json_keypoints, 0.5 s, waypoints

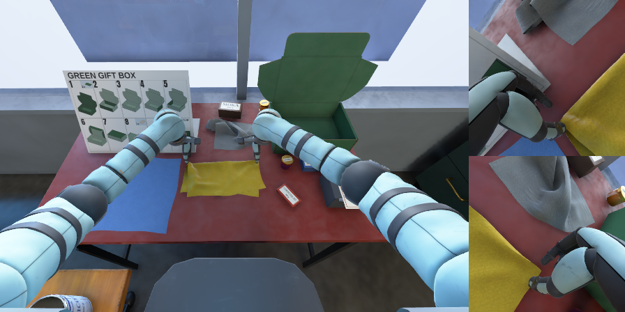R 535 -82 831, -37 -1 -93, 93 2 -37, 12, tips 13 22 104, 13 57 106, 6 37 62. L 535 172 831, -36 0 -93, -93 1 36, 16, tips 13 -20 105, 13 -59 105, 5 -37 62. Base. Head 0 52. Camera 89 0 1464, 58 0 -81, 0 -100 0
{"right": {"points": [579.3, -81.3, 942.3, 519.8, -82.7, 836.8, 549.9, -82.1, 824.8], "thumb": [13.0, 22.0, 104.3], "index": [12.9, 57.2, 105.5], "middle": [5.6, 36.7, 62.1]}, "left": {"points": [578.3, 171.7, 943.1, 518.2, 172.0, 837.7, 551.5, 171.5, 824.8], "thumb": [12.8, -19.6, 104.7], "index": [12.9, -59.2, 105.4], "middle": [5.4, -36.6, 62.2]}, "base": [0.0, 0.0, 0.000], "head": [-0.002, 0.909]}

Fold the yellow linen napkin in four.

{"right": {"points": [549.5, -89.6, 985.8, 503.1, -97.4, 874.2, 533.7, -91.8, 865.8], "thumb": [12.8, 22.0, 104.2], "index": [12.3, 57.6, 105.2], "middle": [5.5, 36.8, 61.4]}, "left": {"points": [552.9, 185.0, 984.5, 505.6, 191.9, 873.1, 539.1, 185.8, 864.0], "thumb": [13.0, -19.7, 104.6], "index": [12.9, -58.8, 105.4], "middle": [5.4, -36.8, 62.3]}, "base": [-0.2, -0.2, 0.000]}
